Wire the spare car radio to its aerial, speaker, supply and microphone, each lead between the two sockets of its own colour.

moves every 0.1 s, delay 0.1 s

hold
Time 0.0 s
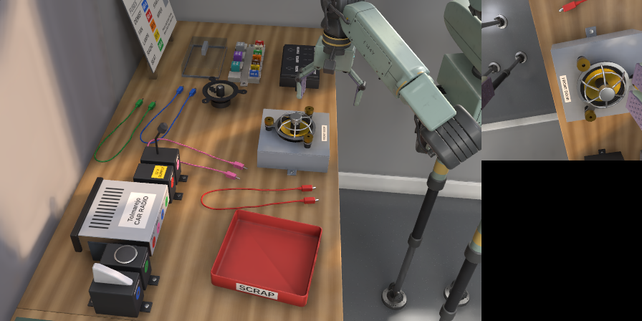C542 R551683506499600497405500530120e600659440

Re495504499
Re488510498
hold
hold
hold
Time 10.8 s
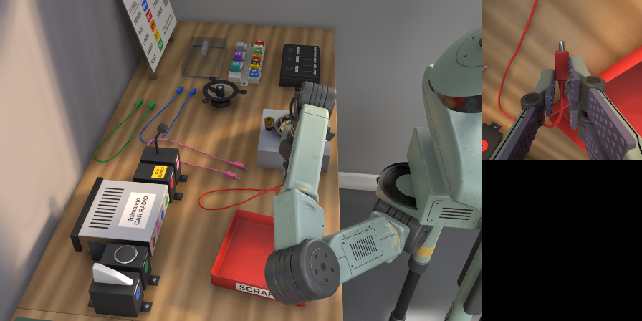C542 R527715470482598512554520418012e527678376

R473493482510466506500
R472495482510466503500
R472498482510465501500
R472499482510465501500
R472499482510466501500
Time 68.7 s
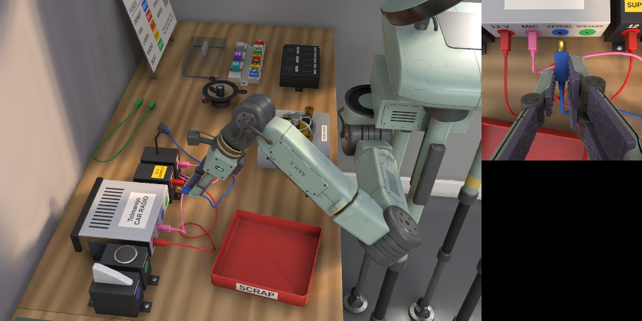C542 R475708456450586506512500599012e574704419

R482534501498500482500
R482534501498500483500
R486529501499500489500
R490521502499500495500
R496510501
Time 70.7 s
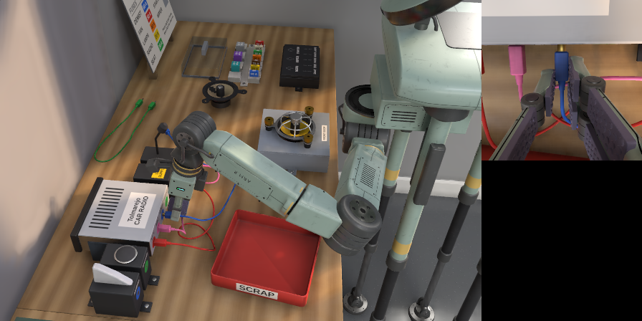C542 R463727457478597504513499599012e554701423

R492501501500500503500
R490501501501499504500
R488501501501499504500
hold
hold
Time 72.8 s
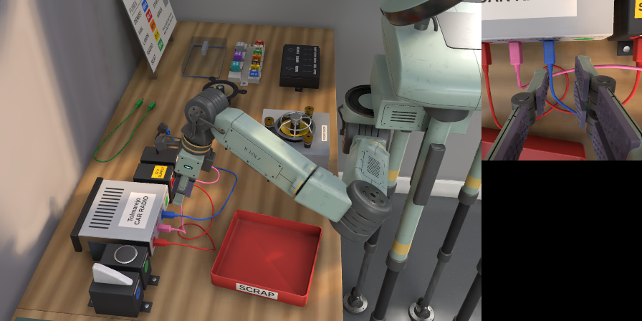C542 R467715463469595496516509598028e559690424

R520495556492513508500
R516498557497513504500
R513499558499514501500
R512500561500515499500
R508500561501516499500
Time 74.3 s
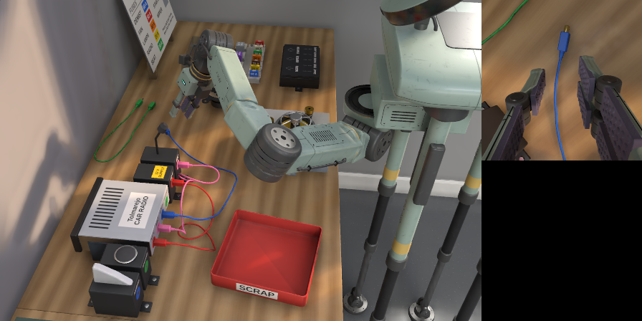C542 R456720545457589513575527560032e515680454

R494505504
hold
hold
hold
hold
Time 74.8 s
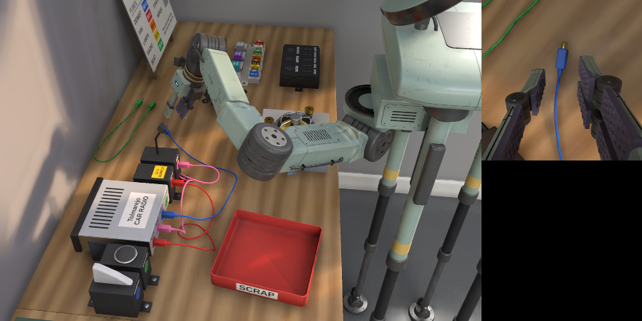C542 R453723548458589515577527558032e512682456

R496506499500503496493
R492513498500505491500
R490518498501505487500
R490518498501506486500
R490518499501506486500
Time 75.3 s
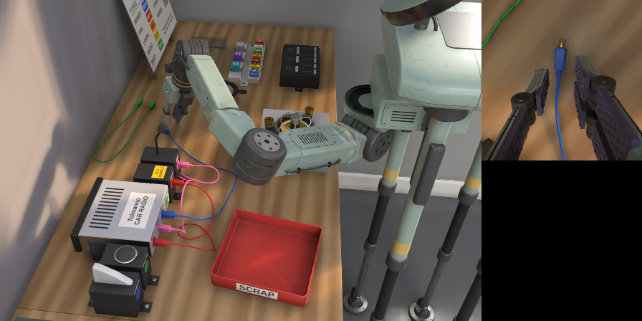C542 R449729548475595519585512551025e508688459

R491519499501505488500
R493518500500504492500
R496516501500502496500
R498509501
R499503501500500500500
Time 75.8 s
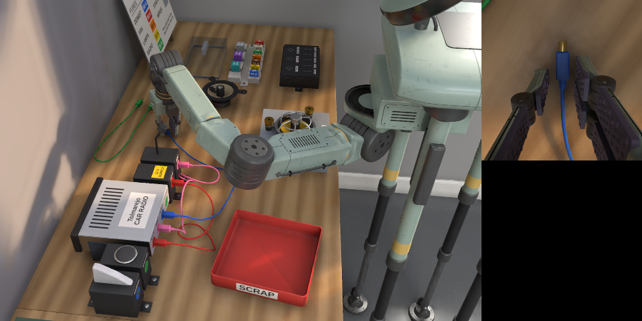C542 R446738548489597520589500546025e504693462

hold
R500500500500500500475
hold
hold
hold
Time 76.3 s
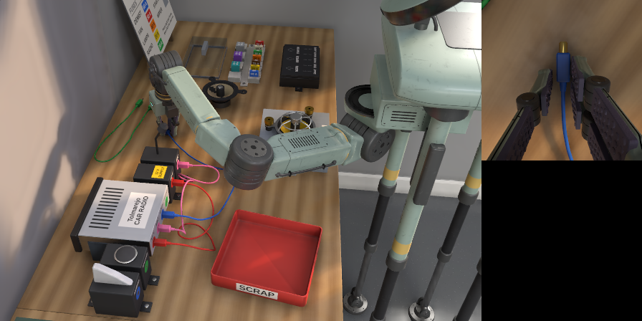C542 R446738548489597521589500546014e503694462

hold
hold
hold
hold
R502481496500500501500
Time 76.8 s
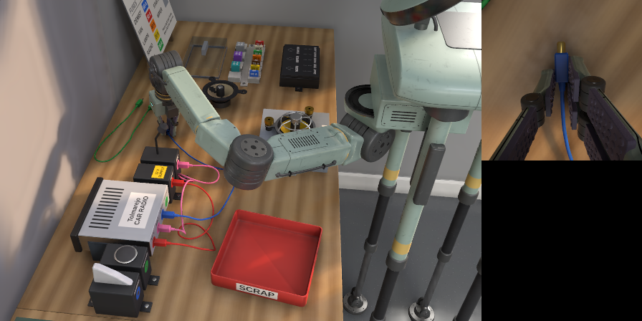C542 R446738548489597521589500546012e503694462

R506463491499499504500
R516452484498495511500
R527455478497492517500
R538461471496491520500
R545474467496490517500e541490463
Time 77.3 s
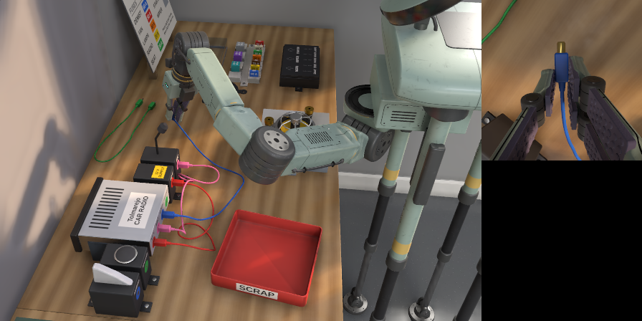C542 R457716538465593514581523554012e518679450

R548485462498489510500e535508465
R546494458500488503500e537511466
R537498449500487499500e542509468
R524500441499487497500e549505470
R509501436498488497500e549506474
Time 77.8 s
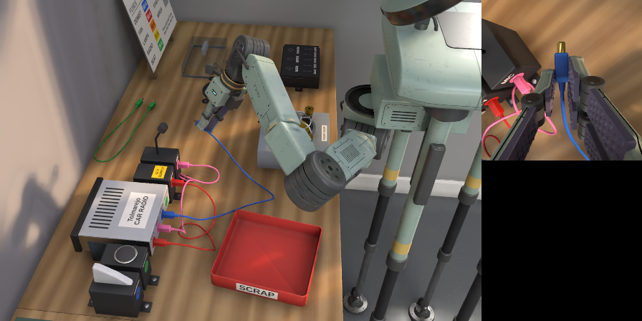C542 R478711516454589504566531569012e536683435

R498501435498488498500
R491501436498488499500
R489501433498487499500
R489500434497488500500
R490500435497488500500
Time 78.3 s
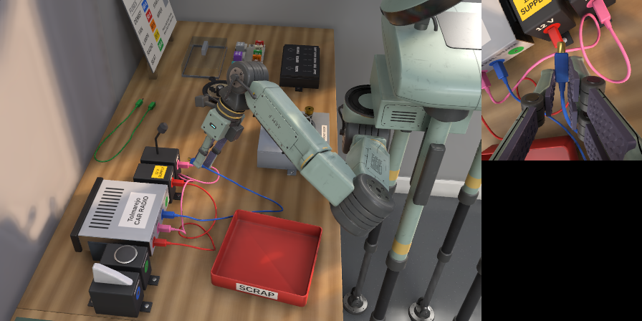C542 R476712481457590491550532581012e558688424

R489500434497488500500
R489500435497488501500
R489501434497488502500
R489501435498488502500
R489501435499489501500
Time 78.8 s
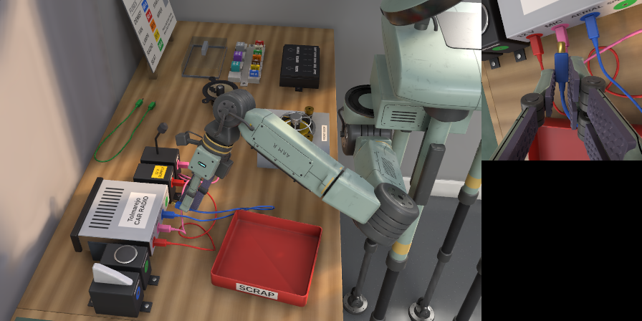C542 R470712442459588477528536589012e571692421

R488503435502489501500
R488508436509491500500
R487514438515493497500
R485521447519495494500
R484527457521496491500
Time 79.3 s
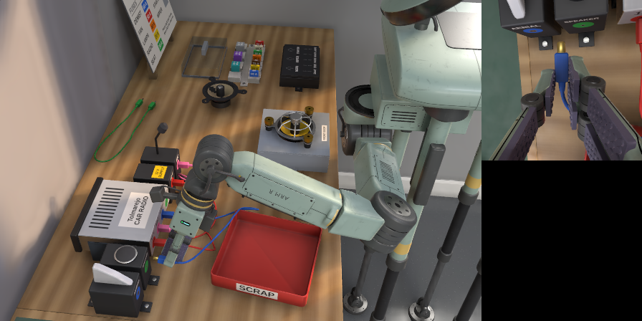C542 R464717409467594491516515598012e566697421

R485528476514497491500
R487524490506499493500
R492514498501500496500
hold
hold
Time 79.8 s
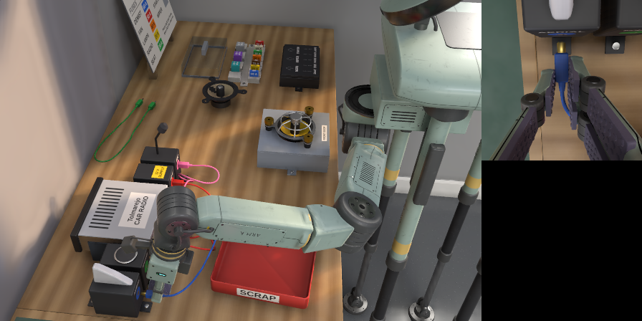C542 R459727402477597504514500599012e554699423

hold
hold
hold
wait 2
R498500501
R496500501500499500500
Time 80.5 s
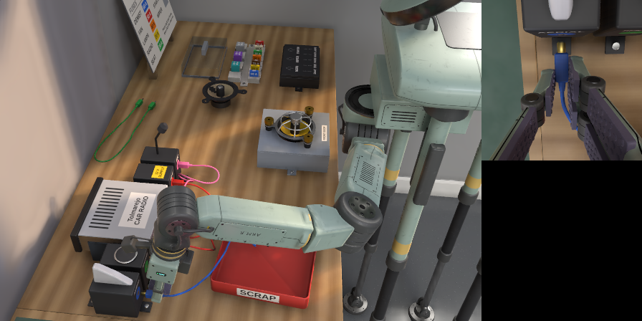C542 R459727402477597503514500599012e554699423

R495500501
R495500501
R495500501
R495500500
R496500500
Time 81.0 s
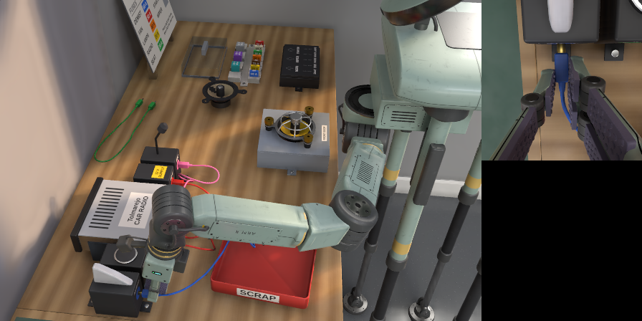C542 R456727403477597503513500599012e551698424

hold
hold
R495501501500500502500
R492501501500500503500
R490501502500500504500
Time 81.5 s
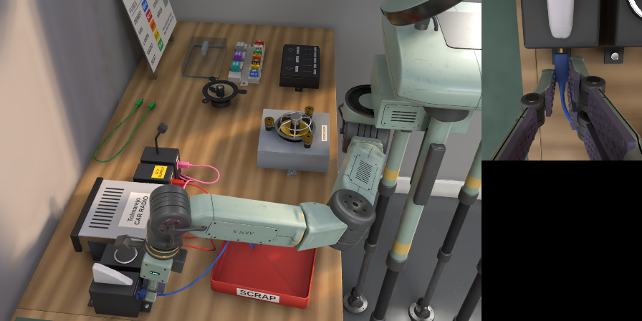C542 R456727403477597503513500599012e551698424

R489501502500500504500
R491501501
R492501501
R496500501499500501500
R500499500499500499500
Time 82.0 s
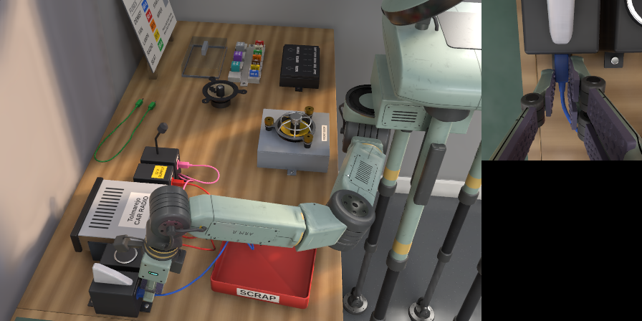C542 R455727403476597503513500599012e551699424

R501499500
R501500501500500499500
hold
hold
R500500501500500500510
R501500500500500500509
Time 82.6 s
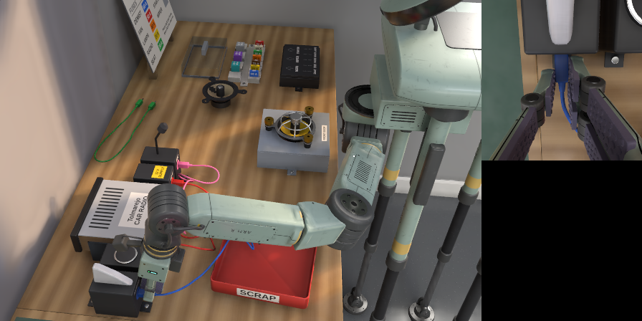C542 R455727403477597502513501599012e551698424

R501500500
hold
R502491502
R506475505497501501500e505491500
R512467513491502504511
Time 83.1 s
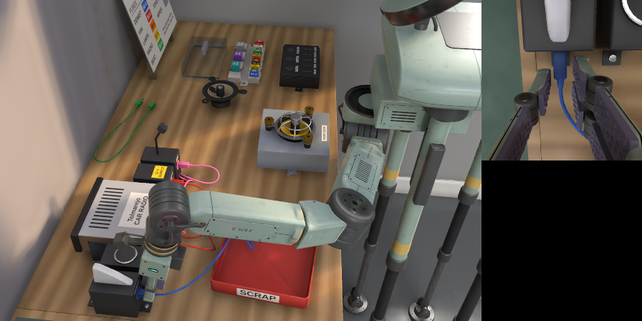C542 R455724403477597502513501599021e551698424

R518473525484504507500
R521480534480506509500
R520488545482509507500
R519494555485511505500
R516497561490513502500
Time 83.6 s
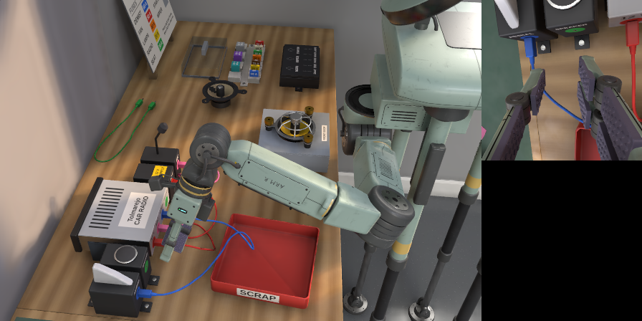C542 R465712422463590476522533592032e568693421

R513499562495514499500
R511500563499516497500e493498501
R510500565501517497500e485500502
R509500564501516497500
R509501564501516497500
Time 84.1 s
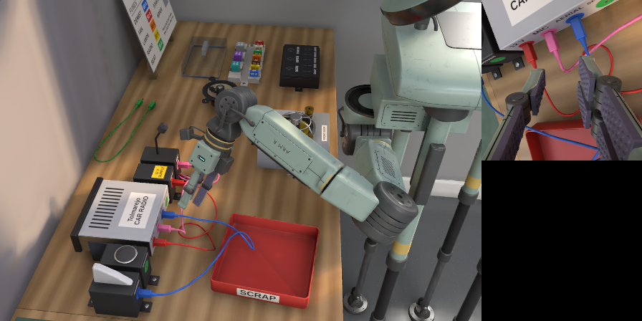C542 R472712456458589480546540579032e569691422

R510501566501516498500
R510500564501516499500
R510500565501517499500
R509500564501517499500
R507499565500517500500
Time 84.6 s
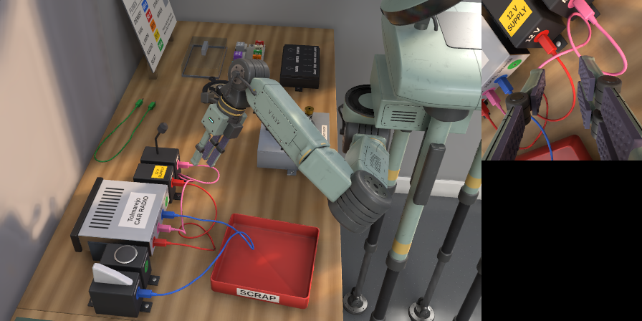C542 R477712490456589493569539562032e557686425

R502500564500517500500
R486500557498518501500
R467500548497519502500
R452500537496519503500
R444500528495517503500
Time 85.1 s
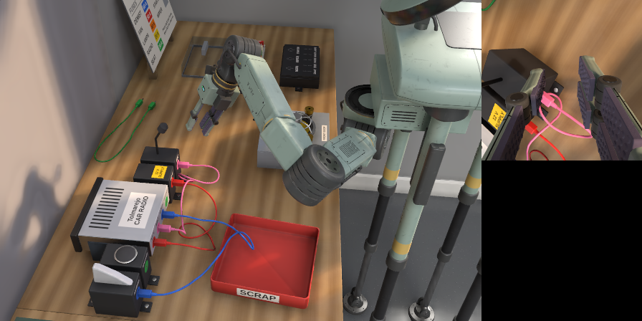C542 R469712521454589504584542534032e535680437

R447500533495517503500
R455500544496517503500
R466500554497516503500
R475501558498516502500e465503541
R479505561499516500500e466507544
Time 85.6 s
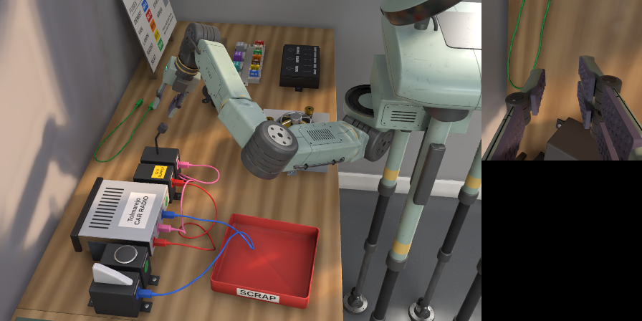C542 R445712547454588513588547500032e510679459

R481512560499516496500e467510548
R482517556499515492500
R484520549500513490500
R487519537500510491500
R490516526500508492500
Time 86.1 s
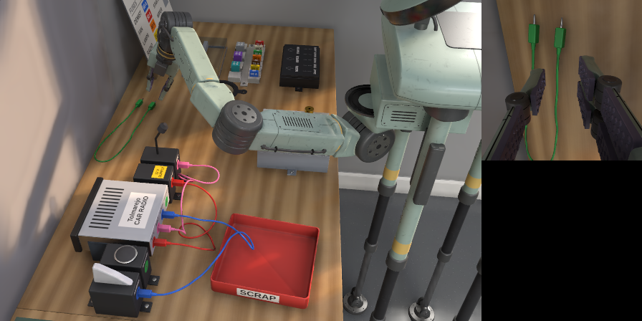C542 R437720573470593521591535478032e497684480

R494509513
R497504504501501499500
hold
R500500500
R499501500500501499493
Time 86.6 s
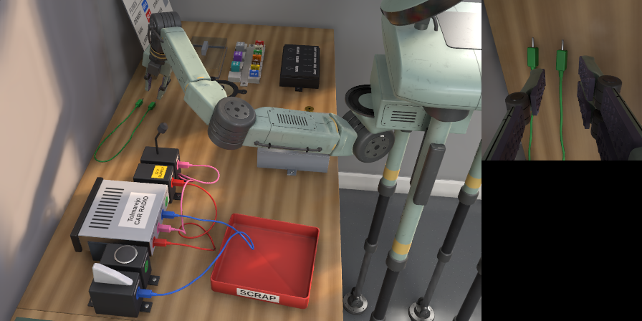C542 R435723578476594523592530473032e494688489

R496506500499501495500
R493511499499502491500
R490516499499502488500
R489518499499502486500
R490519499499503487500
